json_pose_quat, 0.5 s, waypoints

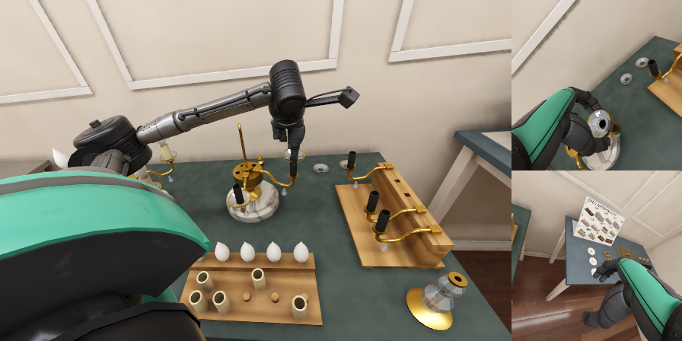R 539 -334 466, 1 1 -100, 98 20 1, 65, tips 15 7 124, 24 87 126, 6 87 125, -10 40 66, -22 39 60. L 471 355 224, -2 2 -100, -77 -64 0, 50, tips 15 -15 124, 24 -80 125, 6 -80 125, -10 -43 56, -22 -42 51. Base. Head 49 32. Camera 128 67 520, 47 64 -61, 74 -66 -12
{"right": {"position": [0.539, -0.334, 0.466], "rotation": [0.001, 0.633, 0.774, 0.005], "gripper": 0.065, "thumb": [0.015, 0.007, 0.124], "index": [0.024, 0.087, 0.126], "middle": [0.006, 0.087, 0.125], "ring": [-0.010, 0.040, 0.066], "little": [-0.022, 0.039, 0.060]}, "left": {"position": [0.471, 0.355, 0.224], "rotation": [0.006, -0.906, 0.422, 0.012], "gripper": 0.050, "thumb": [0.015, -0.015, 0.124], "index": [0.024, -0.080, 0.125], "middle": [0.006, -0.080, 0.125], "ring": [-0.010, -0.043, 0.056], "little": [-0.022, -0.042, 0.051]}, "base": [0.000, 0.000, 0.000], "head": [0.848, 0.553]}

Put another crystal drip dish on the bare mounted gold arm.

{"right": {"index": [0.024, 0.086, 0.126], "middle": [0.006, 0.088, 0.125]}, "left": {"position": [0.470, 0.355, 0.199], "rotation": [0.008, -0.906, 0.422, 0.012], "gripper": 0.035, "thumb": [0.015, -0.026, 0.123], "index": [0.023, -0.075, 0.125], "middle": [0.006, -0.074, 0.124], "little": [-0.021, -0.041, 0.051]}}
